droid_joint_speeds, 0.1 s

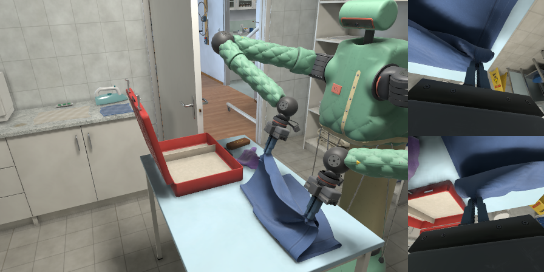R joints 109 23 -118 134 -116 73 -63, 562 22 206, 42 0 -91, 0 100 0, 8. L joints 78 77 -97 132 53 -66 64, 616 375 137, 41 0 -91, 0 100 0, 6. Torso joints 726. Base. Camera 1218 1010 808, -31 -86 -41, -93 36 -4

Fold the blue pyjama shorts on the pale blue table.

[-0.15, -0.15, -0.11, 0.26, -0.38, 0.22, 0.49, 0.95, -0.18, 0.12, -0.09, 0.20, -0.54, 0.13, 0.31, 0.96, 0.008, 0.000, 0.000, 0.00]
